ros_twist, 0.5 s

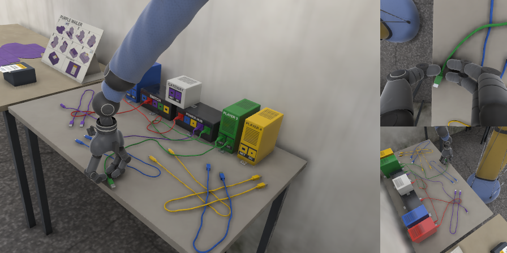R 277 -570 7, 0 0 -100, 75 -67 -1, 11, tips 0 -18 159, 15 16 160, -15 16 160. Base. Camera -518 -732 673, 86 -9 -50, -4 -99 11

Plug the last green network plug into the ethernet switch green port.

twist: {linear: {x: 0.000, y: 0.000, z: 0.000}, angular: {x: 0.00, y: 0.00, z: 0.00}}
gripper: {position: 0.000}
thumb: {thumb_x: 0.000, thumb_y: 0.013, thumb_z: -0.001}
index: {index_x: 0.000, index_y: -0.014, index_z: 0.000}
middle: {middle_x: 0.000, middle_y: -0.014, middle_z: 0.000}
cmd_vel: {linear: {x: 0.000, y: 0.000}, angular: {z: 0.000}}
